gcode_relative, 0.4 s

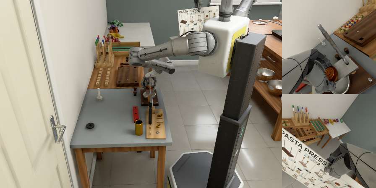R 501 -624 562, -21 10 -97, 88 -41 -23, 0, tips 17 44 133, 26 56 136, 7 56 135, -11 46 60. L 539 12 103, -1 1 -100, -77 -64 0, 49, tips 13 -17 134, 26 -81 135, 6 -83 135, -12 -47 60. Base. Camera -417 1334 1007, 53 -68 -51, -79 -61 0

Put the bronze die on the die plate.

T2 G91 G1 X0.5 Y-0.2 Z-1.5 A0.0 B0.0 C0.0 S53.3
T2 M100 (thumb) -1.4 26.2 4.1
T2 M100 (index) 0.9 -13.9 2.0
T2 M100 (middle) 0.1 -13.3 2.5
